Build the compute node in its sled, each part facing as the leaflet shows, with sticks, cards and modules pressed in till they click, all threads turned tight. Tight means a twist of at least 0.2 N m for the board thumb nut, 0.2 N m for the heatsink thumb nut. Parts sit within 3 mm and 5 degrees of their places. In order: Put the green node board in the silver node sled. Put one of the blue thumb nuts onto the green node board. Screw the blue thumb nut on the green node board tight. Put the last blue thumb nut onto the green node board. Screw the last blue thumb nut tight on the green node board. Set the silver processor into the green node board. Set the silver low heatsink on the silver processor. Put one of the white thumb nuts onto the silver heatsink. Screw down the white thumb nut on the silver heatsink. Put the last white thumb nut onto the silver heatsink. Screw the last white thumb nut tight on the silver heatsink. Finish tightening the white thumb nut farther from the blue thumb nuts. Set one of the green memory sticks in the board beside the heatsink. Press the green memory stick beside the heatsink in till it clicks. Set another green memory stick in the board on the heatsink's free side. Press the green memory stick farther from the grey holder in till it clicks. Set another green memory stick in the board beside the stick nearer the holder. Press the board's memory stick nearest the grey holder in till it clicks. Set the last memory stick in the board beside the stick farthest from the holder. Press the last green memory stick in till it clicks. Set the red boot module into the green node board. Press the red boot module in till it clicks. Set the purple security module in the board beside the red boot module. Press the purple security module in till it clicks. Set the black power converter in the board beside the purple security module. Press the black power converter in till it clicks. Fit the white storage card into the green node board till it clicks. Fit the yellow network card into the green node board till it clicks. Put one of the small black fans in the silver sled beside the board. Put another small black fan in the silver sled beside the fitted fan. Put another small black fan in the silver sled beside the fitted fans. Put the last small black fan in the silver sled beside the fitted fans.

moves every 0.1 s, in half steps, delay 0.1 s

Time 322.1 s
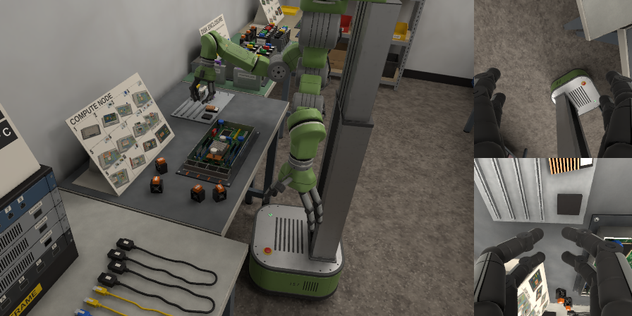C535 R466685636482596477594510467021t518481646i518519647m482519647r482481647e551648642 L543667440500600500427500568126t518574647i518426647m482426647r482574647e559629511

R517500607501500507500t500501501m500498500r500502500
R528498606501500507500
R536500603501502507500i500499500
R540502600501502507500t500501500m500499500
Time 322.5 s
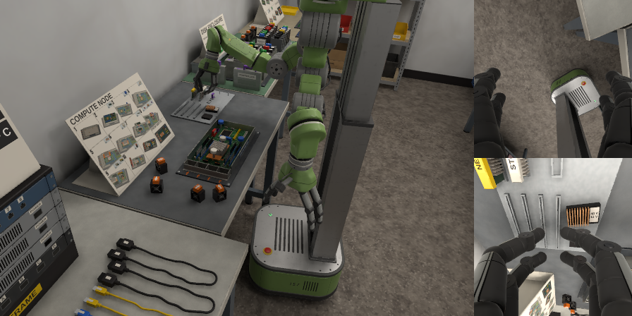C535 R469685660477594477593514467018t518483647i518517647m482517647r482483647e552648648 L543667440500600500427500568126t518574647i518426647m482426647r482574647e559629511

R539506595502500505500t500501500m500499500r500501500
R532516577500500504500i500499500
R518526545501500503500
R507524518
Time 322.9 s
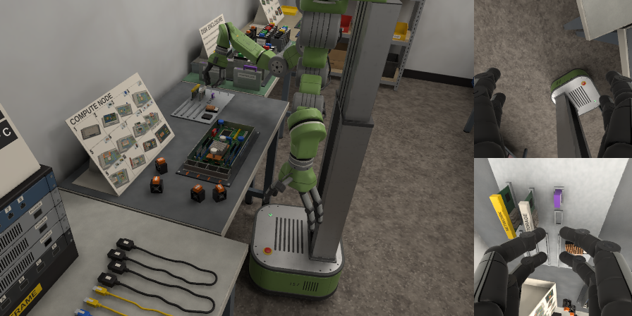C535 R476687680472593476592519466016t518484647i518516647m482516647r482484647e555648653 L543667440500600500427500568126t518574647i518426647m482426647r482574647e559629511

hold
R502502501
hold
hold
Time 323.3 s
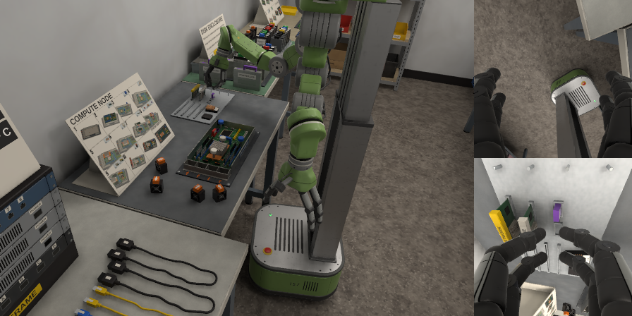C535 R477690682472593477592519466016t518484647i518516647m482516647r482484647e556649654 L543667440500600500427500568126t518574647i518426647m482426647r482574647e559629511

R502512501
R501528503
R499538502
R499540502
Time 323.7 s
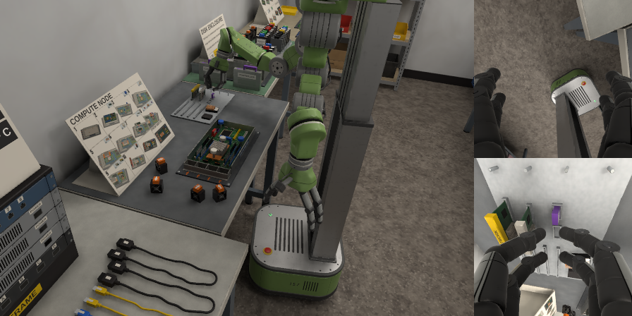C535 R477693682472593477592519466016t518484647i518516647m482516647r482484647e556650653 L543667440500600500427500568126t518574647i518426647m482426647r482574647e559629511

R500536500
R502526501
R502512501
hold
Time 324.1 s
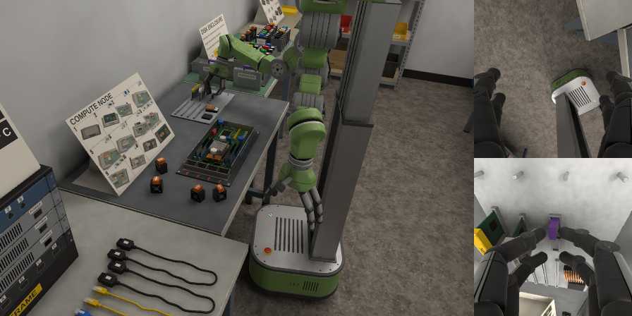C535 R477701682473593477592519466016t518484647i518516647m482516647r482484647e557651653 L543667440500600500427500568126t518574647i518426647m482426647r482574647e559629511

hold
Rt500503500i500496500m500497500r500503500
Rt500506500i500495500m500495500r500505500
Rm500495500r500505500
Rt500510496i500485494m500486494r500514494
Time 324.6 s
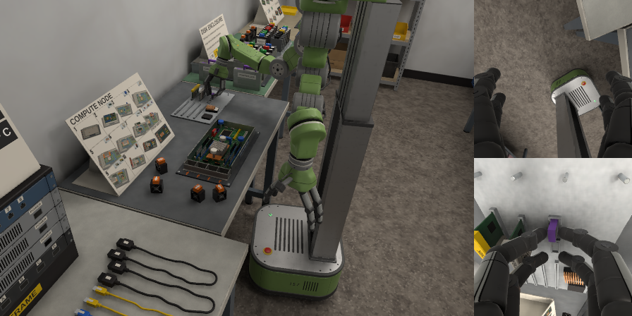C535 R477701682472593477592519466009t518488647i518512647m482513647r482487647e557651653 L543667440500600500427500568126t518574647i518426647m482426647r482574647e559629511

Rt500515493i500477489m500479490r500521490
R502490501t500511494i500482491m500486493r500515493
R502480501t500510496i500484493m500490496r500510496
R502476501t500509496i500485493m500491496r500509496
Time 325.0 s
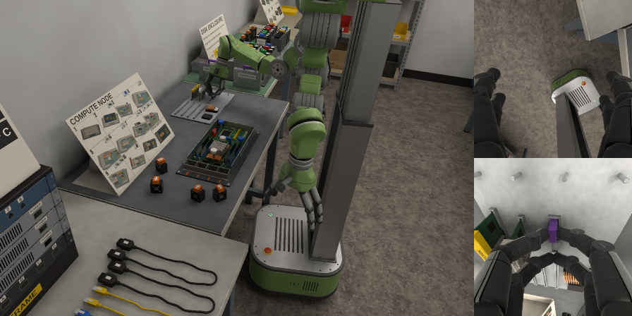C535 R477701682472593477592519466004t518490646i518510646m482506644r482495644e557651653 L543667440500600500427500568126t518574647i518426647m482426647r482574647e559629511

R504478502
R502486501i500486494m500491496r500509496
Rt500508497m500492497r500508497
Ri500487495m500493497r500507497
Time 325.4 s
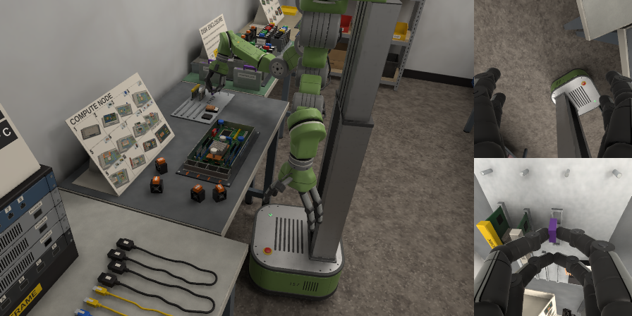C535 R477697682472593477592519466004t518490646i518510646m482506644r482494644e556650653 L543667440500600500427500568126t518574647i518426647m482426647r482574647e559629511

Ri500488495
R502496501t500506497i500490496m500495498r500505498
R502482501t500505498i500491497m500497499r500503499
R503462499t500504498i500493497m500498499r500502499
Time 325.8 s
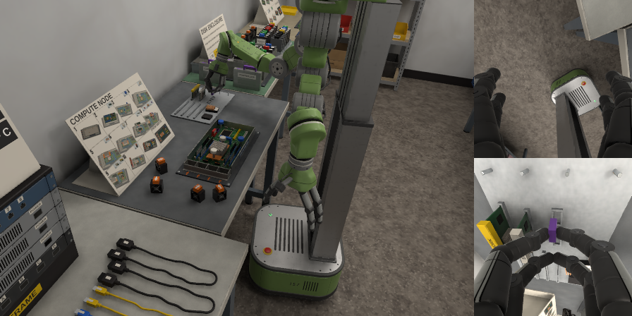C535 R476696682472593477592519466005t518490646i518510647m482506644r482494645e556650653 L543667440500600500427500568126t518574647i518426647m482426647r482574647e559629511

R496436489
R485424474t500504499m500499500r500501500
R467444446t500505498m500497499r500503499
R452474420501498503500t500507497i500490496m500495498r500505498
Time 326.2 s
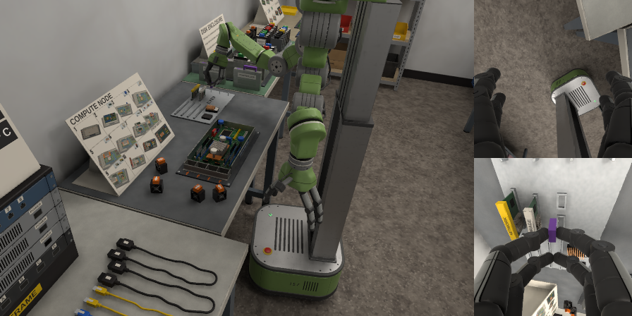C535 R475684680472593478592519466005t518489646i518510647m482507645r482493645e554648654 L543667441500600500427500568126t518574647i518426647m482426647r482574647e559629511

R448494408t500506497i500491496m500496498r500504498
R450498404t500505498i500492497m500497499r500503499
R458498401498500504500
R467500399500500504500t500506498i500491496m500496498r500504498
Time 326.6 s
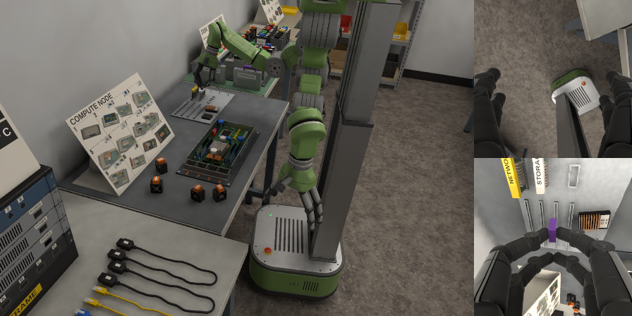C535 R464681661472593478592520467005t518490646i518510647m482507645r482494645e550648649 L543667440500600500427500568126t518574647i518426647m482426647r482574647e559629511

R478498395
R491498394500500504500
R510498396t500505498i500492497m500497499r500503499
R528500399498498504500
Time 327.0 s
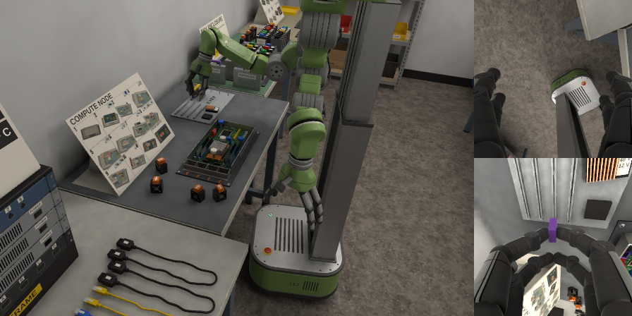C535 R458681638469593479592523467005t518490646i518510647m482506645r482494645e550649642 L543667440500600500427500568126t518574647i518426647m482426647r482574647e559629511

R549500406i500493497m500498499r500502499
R567500416499498502500t500504498m500498499
R576498424t500504499
R579500427499498502500
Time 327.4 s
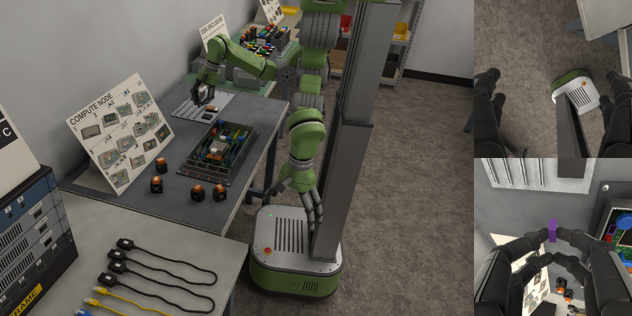C535 R468681616468592479591525468005t518490646i518511647m482507645r482493645e559652637 L543667440500600500427500568126t518574647i518426647m482426647r482574647e559629511

R576510430499500502500t500506498i500491497m500496499r500504499
R568524438499500502500i500492497
R545544461t500504498i500493497m500498499r500502499
R520560485t500503499i500494498m500499500r500501500
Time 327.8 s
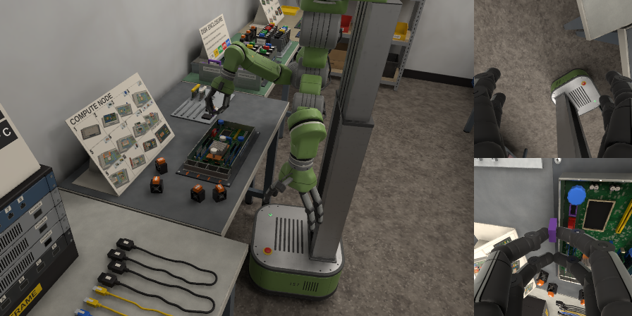C535 R484684601466592480591527468005t518490647i518511647m482507645r482494645e573654637 L543667440500600500427500568126t518574647i518426647m482426647r482574647e559629511

R506556496t500502499i500495498m500501500r500499500
R502542501i500496498
R501522503t500502499i500497499m500501500r500499500
Rm500501500r500499500
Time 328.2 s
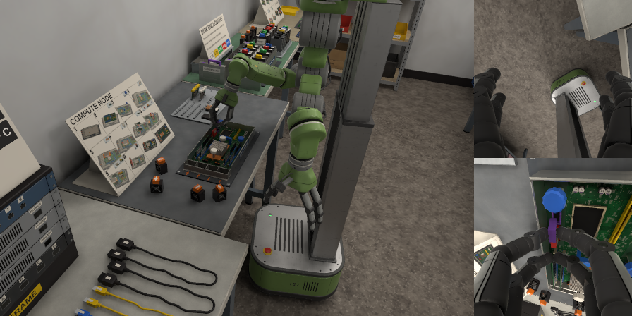C535 R487695599466592479591526468006t518489647i518511647m482508645r482493645e577656639 L543667440500600500427500568126t518574647i518426647m482426647r482574647e559629511

Rt500504499i500495499m500499500r500501500
Rt500505498i500492497m500497499r500503499
R502500501i500491496m500496498r500505498
R500506500501500498500i500493497m500498499r500503499
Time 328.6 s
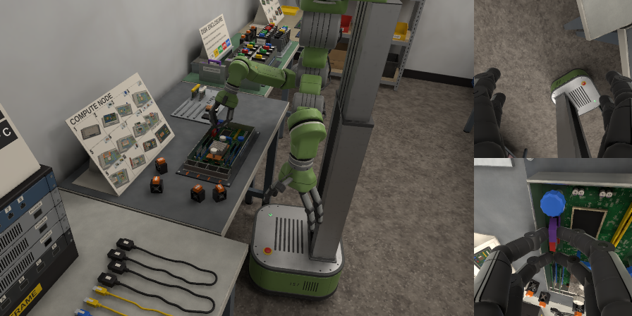C535 R487696599466592479591526468006t518489647i518511647m482508645r482493645e578656639 L543667440500600500427500568126t518574647i518426647m482426647r482574647e559629511

R499512502t500503499i500494498m500499500r500501500
R501512503501500498500i500496498m500500501r500499500
R502512501t500502499
R502508501m500501500r500499500
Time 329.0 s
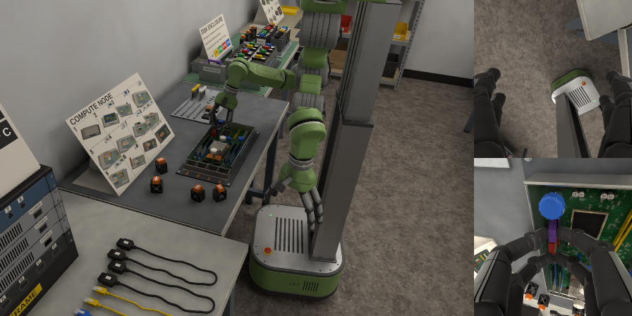C535 R486698599468592480591525468006t518489647i518511647m482508646r482493645e577656639 L543667440500600500427500568126t518574647i518426647m482426647r482574647e559629511

Ri500497499
Ri500496499m500500499
Rt500506497i500492497m500496498r500505498
Rt500506498i500492497m500495498
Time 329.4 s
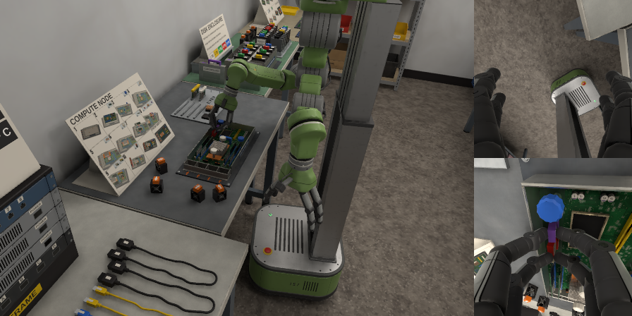C535 R486699599468592480592525468006t518489647i518511647m482508645r482492645e577656639 L543667440500600500427500568126t518574647i518426647m482426647r482574647e559629511

Rt500502500i500498499m500499500r500501500
Rt500499501i500501500m500502501r500498501
Rt500498500i500502500m500503501r500497501
Rt500498499i500503500m500503500r500497500
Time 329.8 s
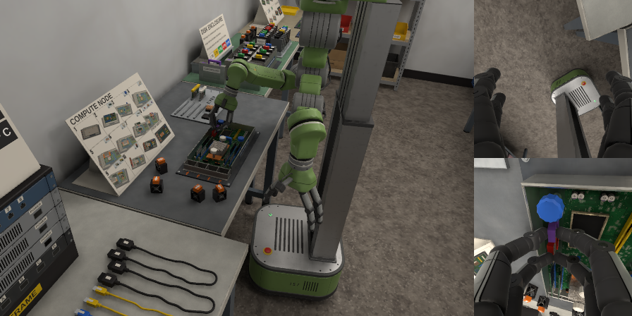C535 R486699599468592480592525468007t518488647i518511647m482508645r482493645e577656639 L543667440500600500427500568126t518574647i518426647m482426647r482574647e559629511

Rt500497499i500503500m500504500r500496500
Rt500496500i500504500m500505500r500495500
Rt500497500
Rt500499500i500503500m500503500r500496500
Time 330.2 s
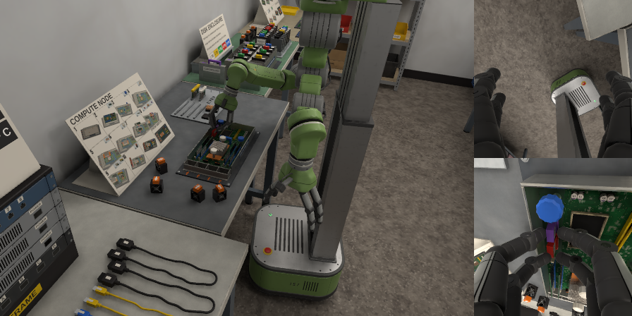C535 R486699599468592480592525468014t518484647i518514647m482512646r482489646e577656639 L543667440500600500427500568126t518574647i518426647m482426647r482574647e559629511

Rm500502501
hold
hold
R501488503
R501476503499500497500
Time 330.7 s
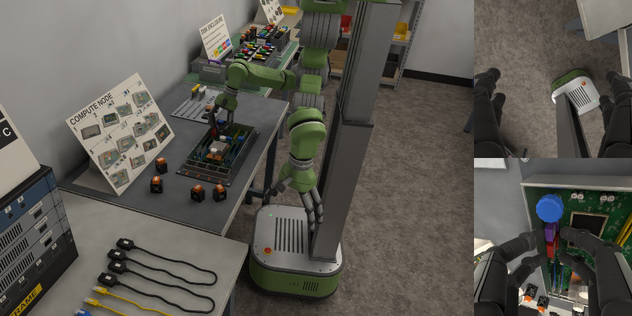C535 R486699599468592480592525468017t518484647i518517647m482515646r482485646e577656639 L543667440500600500427500568126t518574647i518426647m482426647r482574647e559629511

R497478503494500484500m500501500r500499501
R492486503489500471500
R489492504487500468500
R492496503491498475500
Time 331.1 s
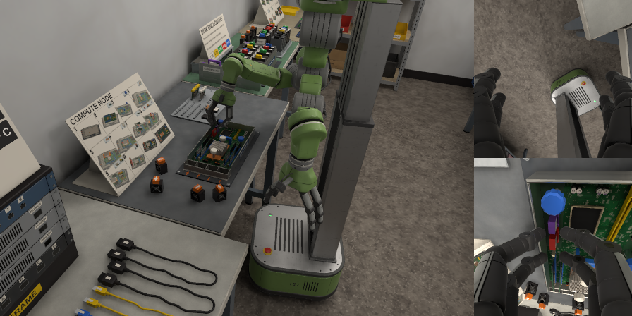C535 R486695599478595476594513468017t518483647i518517647m482516647r482484646e571655637 L544667440500600500427500568126t518574647i518426647m482426647r482574647e559629511

R497496503495498487500
hold
R504498502500500500500
hold
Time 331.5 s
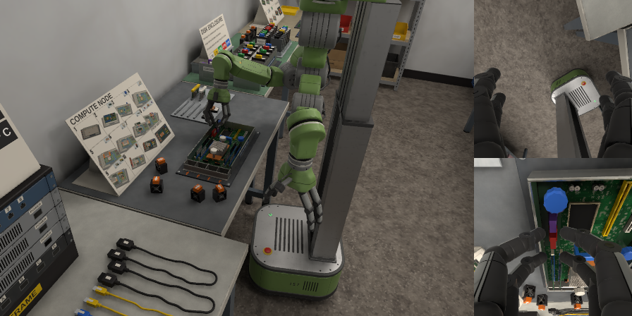C535 R485695599490595471595501468017t518483647i518517647m482516647r482484647e564654636 L543667440500600500427500568126t518574647i518426647m482426647r482574647e559629511

Rt500503500i500497500m500497500r500503500
Rt500505500i500495500m500495500r500505500
Rt500505500i500495500
Rt500505500i500495500m500495500r500505500
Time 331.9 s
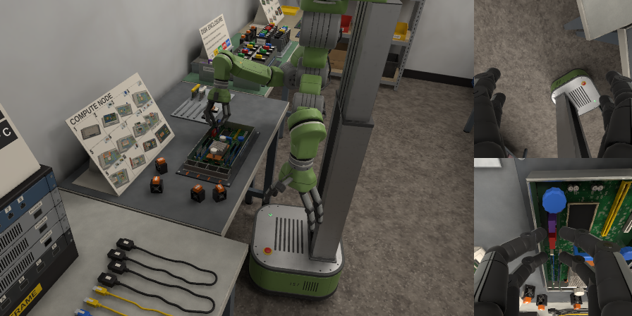C535 R485695599490595471595501468011t518487647i518514647m482513647r482487647e564654636 L543667440500600500427500568126t518574647i518426647m482426647r482574647e559629511

Rt500505500i500494500m500495500r500505500
Rt500505500i500495500m500495500r500505500
Rt500505500i500494500m500495500r500505500
Rt500504499i500494498m500494498r500506498
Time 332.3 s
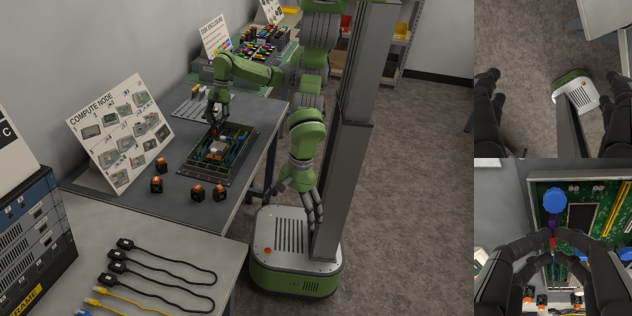C535 R485695599490595471595501468000t518493647i518508647m482508647r482492647e564654636 L543667440500600500427500568126t518574647i518426647m482426647r482574647e559629511

R501500503t500516492i500477488m500477488r500523488
R501506503t500521488i500469481m500470482r500530482
R502514501498502499500t500514493i500479489m500480490r500520490
R502518501t500506497i500490496m500491496r500509496
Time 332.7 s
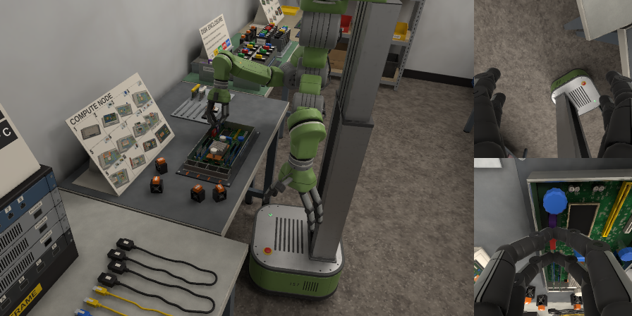C535 R485695599490595472595501468000t518495646i518505646m482505646r482495646e564654636 L543667440500600500427500568126t518574647i518426647m482426647r482574647e559629511

R504526502t500502498i500497498m500497498r500503498
R503532503t500502498i500498499r500503498
R501534503
R501534503t500516492i500480491m500477487r500522487
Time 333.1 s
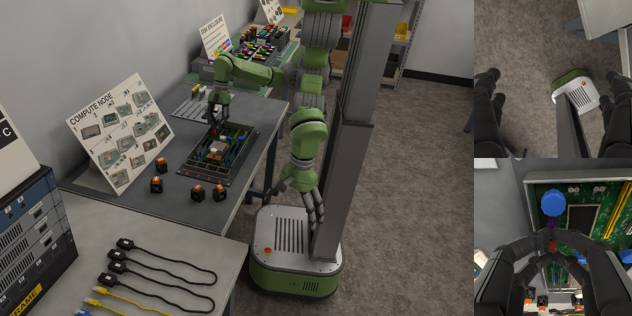C535 R485696599489595471594501467000t518493646i518505643m482506646r482494646e564654636 L544667440500600500427499568126t518574647i518426647m482426647r482574647e559629511

Rt500529482i500464476m500461470r500539470
Rt501535474i500456464m500454458r500546458
hold
Rm500455459r500545459
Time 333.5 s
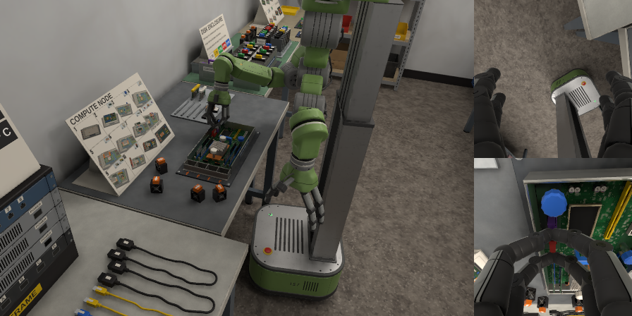C535 R485697599489595472594501467000t518495645i518504642m482504645r482495645e564654635 L544667440500600500427499568126t518574647i518426647m482426647r482574647e559629511

Ri500456465
R505528504t500495503i500503505m500500502r500500502
R505522504
R503512503
R502494505i500503504
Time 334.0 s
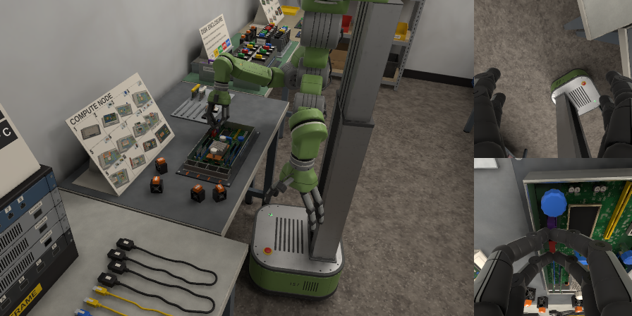C535 R485697599489595472594501467000t518490647i518502643m482507648r482493647e564654635 L544667440500600500427500568126t518574647i518426647m482426647r482574647e559629511

R500478504i500503504r500503499
R502470501t501508497i500496499m500488495r500512495
R504474502t501523488i500474484m500468480r500532480
R504486502t500534477i500459466m500454462r500545462
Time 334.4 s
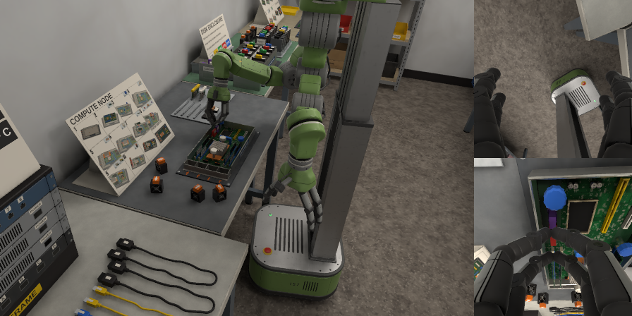C535 R485692599490595471594500467000t518492647i518505646m482506647r482494647e564653635 L543667440500600500427500568126t518574647i518426647m482426647r482574647e558629511

Rt500535473i500456459m500451454r500549454
Ri500456460r500548455
hold
Rt500530478i500460466m500456461r500544462
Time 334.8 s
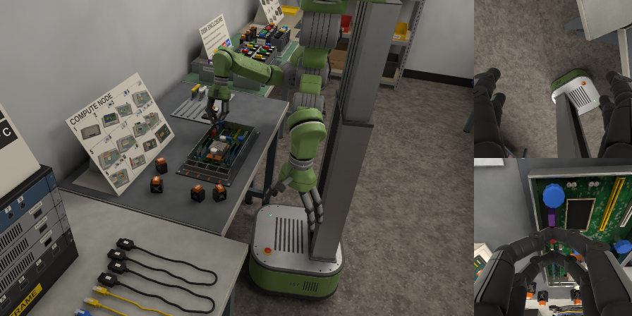C535 R485691599490595471594500467000t518495645i518504645m482504647r482496646e563653635 L543667440500600500427500568126t518574647i518426647m482426647r482574647e559629511

Rt500524484i500467475m500462470r500537471
R501498503t500518488i500474482m500470478r500530478
Rt500511492i500483489m500479486r500521486
Rt500504497i500493496m500489493r500511493
Rt500498500i500503501m500498498r500502498
Rt500498500r500502499
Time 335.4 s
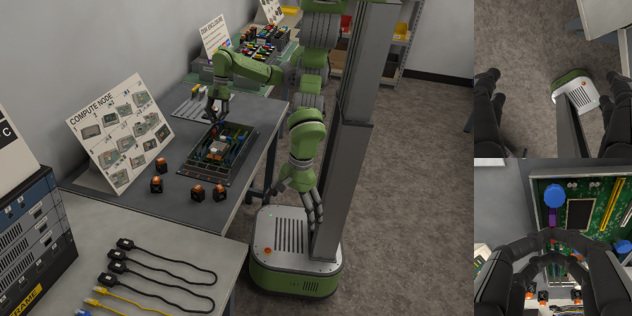C535 R485691599490595471594500467000t518493645i518504644m482505646r482495646e563653635 L543667440500600500427500568126t518574647i518426647m482426647r482574647e559629511

Rm500498499r500502499
R501496503t500501499i500498499m500495497r500505497
R501484507501504498500t500517491i500477486m500475484r500524484
R498474521502514494500t500520489i500473482m500472480r500528480
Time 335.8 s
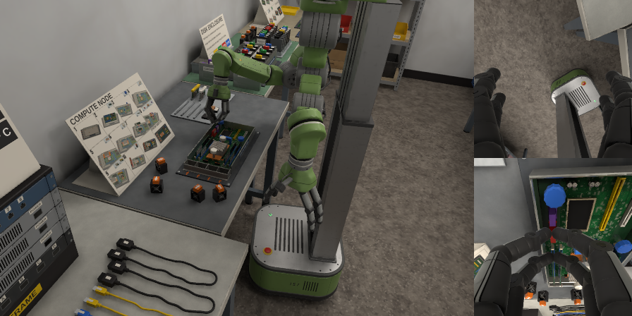C535 R485691599490595471594500467000t518491645i518507645m482507646r482494646e563653635 L543667440500600500427500568126t518574647i518426647m482426647r482574647e559629511

R491474551507536488500t500505496i500490493m500489491r500511491
R484482578510556482500t500484502i500515502m500515501r500484501
R481492590511566479500t500473503i500529504m500530503r500469503
R479498593515570480500t500475503i500529504m500530504r500469504
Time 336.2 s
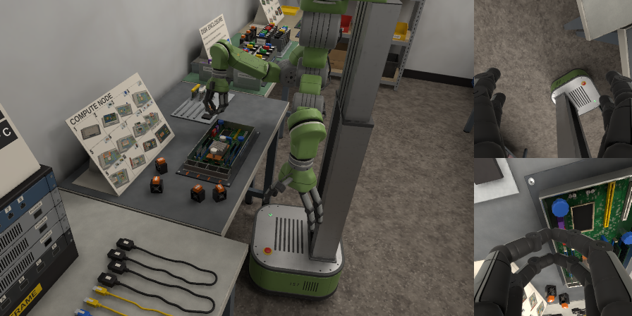C535 R482686612492597479579493439006t518487644i518508643m482510643r482490643e558650636 L543667440500600500427500568126t518574647i518426647m482426647r482574647e559629511

R479498595516572483500i500519502m500520502r500480502
R480500596517572486500t500496500i500507500m500507500r500494500
R480498596518572488500i500501500m500501500
R480500596519572491500t500502500m500498500r500502500
